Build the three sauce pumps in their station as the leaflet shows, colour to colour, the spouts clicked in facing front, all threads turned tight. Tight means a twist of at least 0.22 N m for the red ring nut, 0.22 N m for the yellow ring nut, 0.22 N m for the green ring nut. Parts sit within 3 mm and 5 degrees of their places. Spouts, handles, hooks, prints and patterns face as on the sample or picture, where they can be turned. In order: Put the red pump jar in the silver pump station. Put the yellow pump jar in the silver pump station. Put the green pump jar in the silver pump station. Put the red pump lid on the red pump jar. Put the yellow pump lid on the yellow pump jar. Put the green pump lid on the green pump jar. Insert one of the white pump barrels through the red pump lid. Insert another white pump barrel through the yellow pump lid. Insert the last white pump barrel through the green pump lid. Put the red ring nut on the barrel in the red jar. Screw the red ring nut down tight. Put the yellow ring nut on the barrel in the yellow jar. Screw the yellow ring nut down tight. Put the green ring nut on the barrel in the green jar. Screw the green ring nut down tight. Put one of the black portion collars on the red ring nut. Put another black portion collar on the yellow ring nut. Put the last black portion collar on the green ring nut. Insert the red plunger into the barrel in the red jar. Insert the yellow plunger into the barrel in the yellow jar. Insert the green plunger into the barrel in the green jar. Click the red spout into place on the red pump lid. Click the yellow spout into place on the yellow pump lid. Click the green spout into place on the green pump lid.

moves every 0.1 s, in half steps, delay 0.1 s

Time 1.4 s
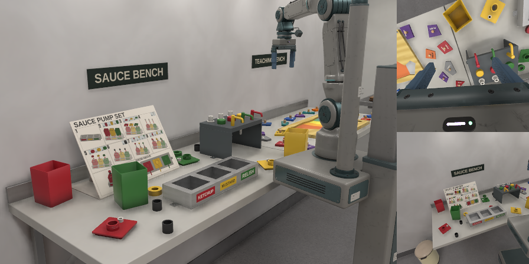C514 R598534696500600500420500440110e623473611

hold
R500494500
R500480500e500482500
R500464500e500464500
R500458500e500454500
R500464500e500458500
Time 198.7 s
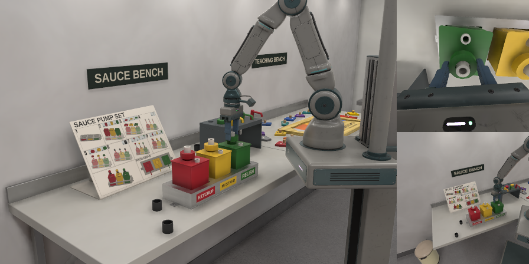C514 R533597621500600500429500429050e585468608

R500502500500614498500
R500502500500614500500
R500502500500614500500
R500502500500614498500
R500502500500614498500
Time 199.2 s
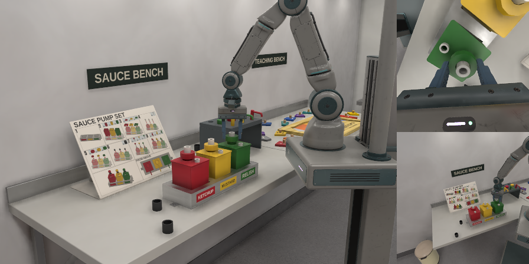C514 R533597621500600500401500513050e584468605

R500502500500614498500
R500502500500614498500
R500502500500614500500
R500502500500614500500
R500502500498612500500
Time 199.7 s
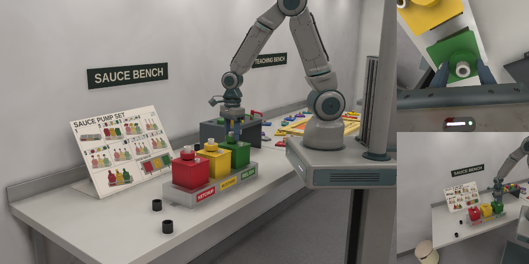C514 R533597621500600500460500592050e583469600

R498502500498600498500
R498502500498582498515
R500502500498550500500
hold
R502500500500502500500
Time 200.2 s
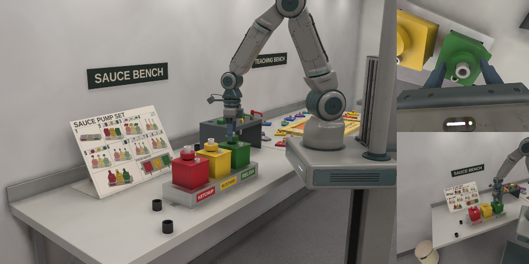C514 R533598622500600499528501596065e581469596

R500500498500494500500
R498498498500468500500
R500498500500436500500
R500498502500410500500
R500500500500394502500
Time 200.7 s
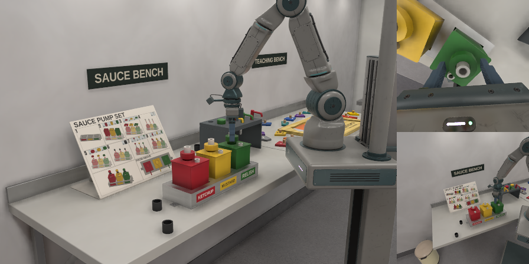C514 R533598621501600499498501600065e581469597

R500500500500388502500
R500500500500386502500
R500500500500386500500
R500500500500386500500e506498525
R500500500500386500500
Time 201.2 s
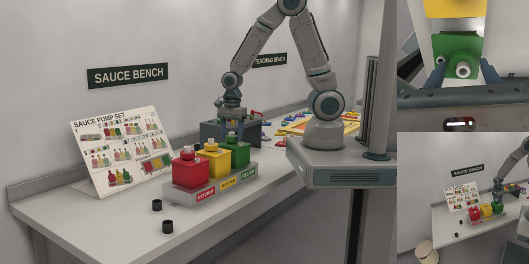C514 R533598621500600500410501543065e583469603

R500500500500386500500
R500500500500386500500
R500500500498386500500
R500500500498386500500
R500500500500386502500
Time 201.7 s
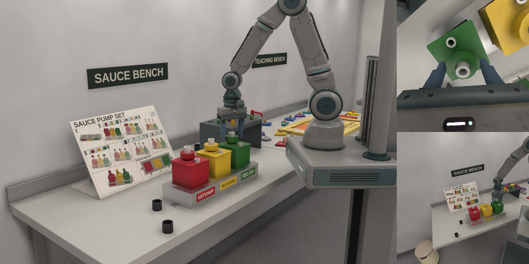C514 R533598621501600499411500454065e584468607

R500500500500386502500
R500500500500386500500
R500500500500386500500
R500500500500386500500
R500500500500388500500
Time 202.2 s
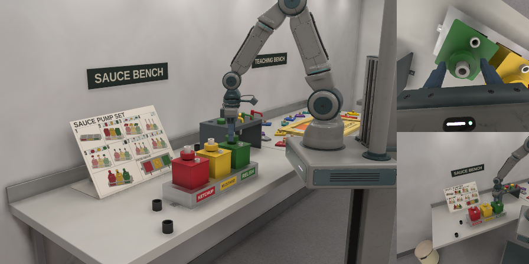C514 R533598621500600499493499400065e585468611

R500500500500386500500
R500500500500386500500e506502527
R500500500500386500500
R500500502500386500500
R500500500498386500500
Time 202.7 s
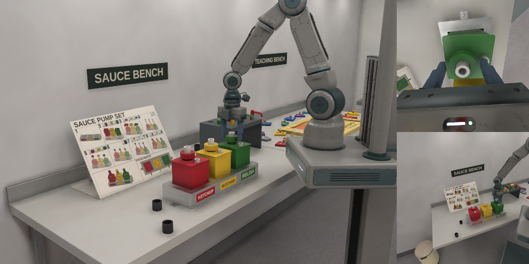C514 R533598621500600500581499442065e587469617

R500500498498386500500
R500500500500388502500
R500500500500388502500
R500500500500386500500
R500500500500386500500
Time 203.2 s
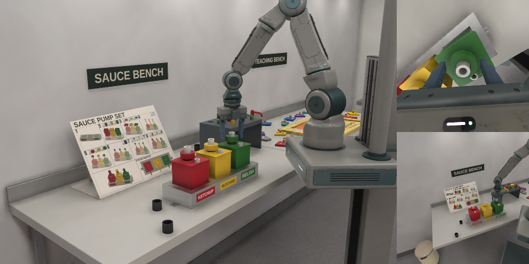C514 R533598621500600499588500548065e588470625

R500500500500388500500
R502500500498400500500e509512541
R500500500498418500500
R500500502500452500500
R500500500500482500500
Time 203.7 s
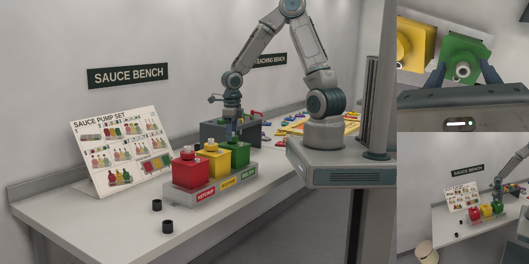C514 R533597621501600499530501595065e590473632

R500500498
hold
R500500500500500500480
hold
hold
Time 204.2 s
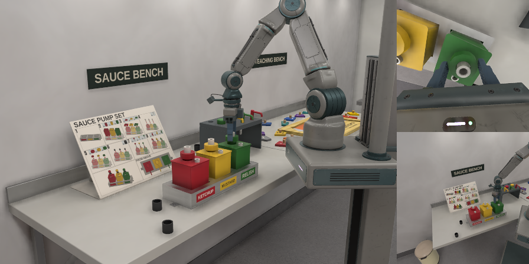C514 R533598621501600499527501596051e590473633

hold
R500500500500506500500
R500500500500532500491
R500500500500564500500
R500500500502590500500
R500500500502606500500
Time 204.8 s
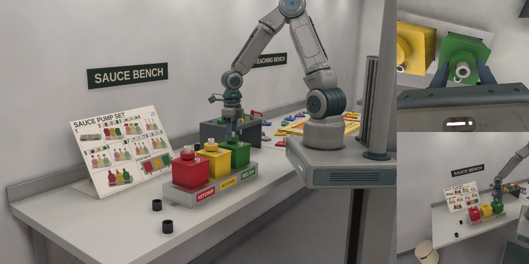C514 R533598621501600499548501588051e590472631

R500500500502612500500
R500500500500614500500
R500500500500614500500
R500500500500614498500
R500500500500614498500
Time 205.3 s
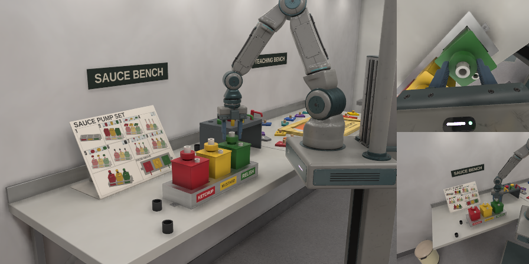C514 R533598621500600499600500499051e588470621

R500500500500614498500
R500500500500614498500
R500502500500614498500
R498502500500614498500
R500500500500612498500
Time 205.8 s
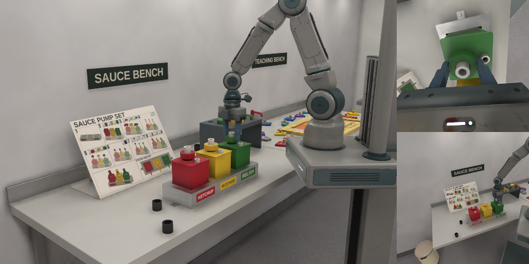C514 R533598621500600499560499420051e586469616

R500500500500612500500
R500502500500614500500
R500502500500614500500
R500500500500614498500
R500500500498614498500
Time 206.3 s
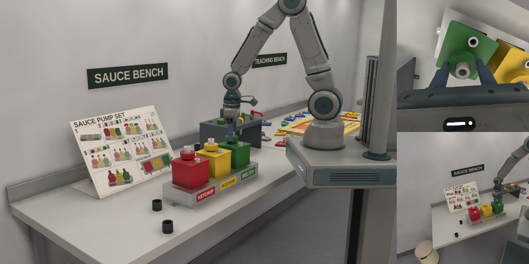C514 R533598621500600500454500411051e584468609

R500500500498614500500
R500502500500614500500
R500502500500614500500
R500500500500614500500
R500500500500614500500
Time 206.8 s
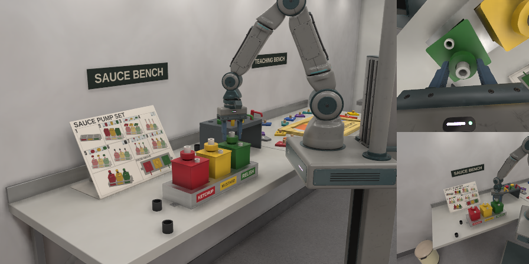C514 R533598621500600499402500483051e583469605

R500500500500614500500e495502490
R500500500500614500500
R500500500500614498500
R500500500500614498500
R500500500500614500500
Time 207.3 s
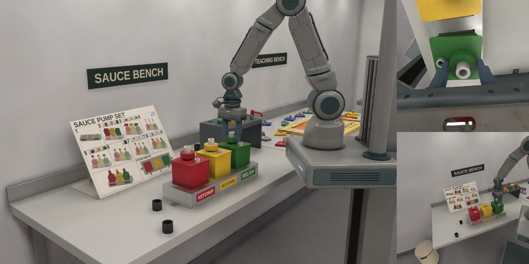C514 R533598621500600499434501575051e582469601

R500502500500612500500
R500500498500600498500
R500500498500582498515
R500500500500550500500
hold
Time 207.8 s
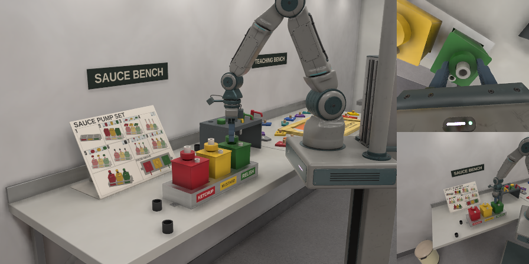C514 R533598621500600500519500598051e580469596

hold
R500500502500494500500
R500500500500468500500
R500500500500438500500
R500498500500410500500
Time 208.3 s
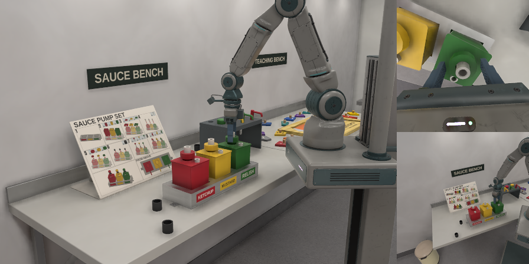C514 R533598621500600500513500599066e580469597

R500498500500394500500
R500500500500388500500
R500500500498386502500
R500500500498386502500
R500500500500386500500
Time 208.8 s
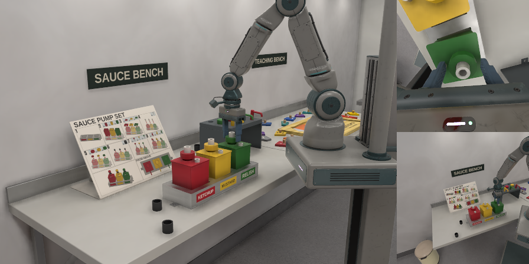C514 R533598621500600499427501568066e582469602

R500500500500386500500
R498500500500386500500
R500500500500386502500
R500500500500386502500e508500525
R500500500500386500500
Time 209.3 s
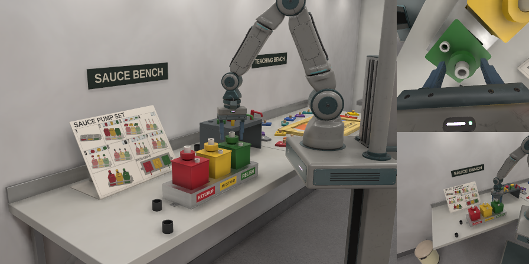C514 R533598621500600499404500473066e583468607

R500500502500386500500
R500500500500386500500
R500500498500388500500
R500500500500388500500
R500500500500386500500
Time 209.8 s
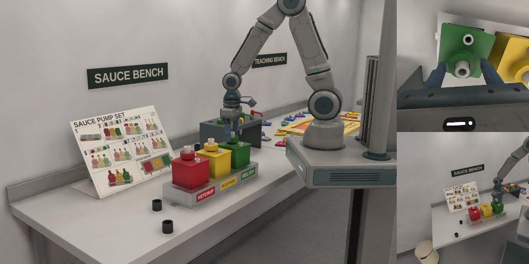C514 R533598621500600499463500407066e584469611

R500500500500386500500
R500500500500386500500
R500500500500386500500
R500500500500386500500
R500500500500386500500
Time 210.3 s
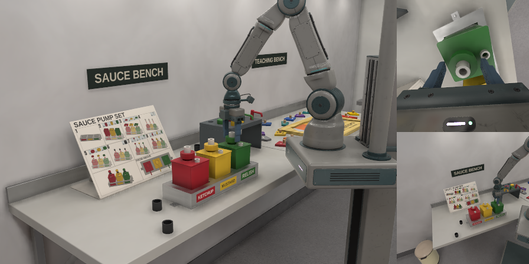C514 R533598621500600500560499420066e585469616

R500500500498386500500e510506531
R500500500498386500500
R502500500500386500500
R500500500500386502500
R500500500500386502500
